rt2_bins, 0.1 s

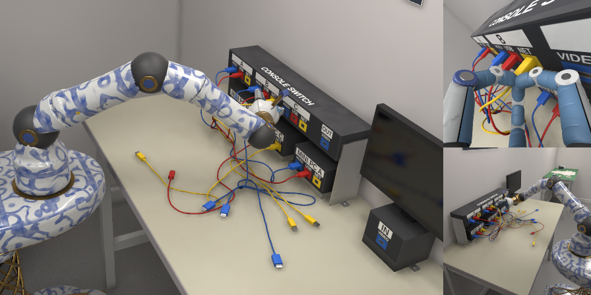R 703 -56 172, 57 81 -15, 28 -36 -89, 0, tips 0 -9 133, 6 2 129, -7 6 134. Base. Camera -131 -1223 909, 43 72 -53, 88 -47 7

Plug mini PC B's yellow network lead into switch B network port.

0 127 128 128 128 128 128 255 128 122 130 133 131 131 122 132 132 128 128 128
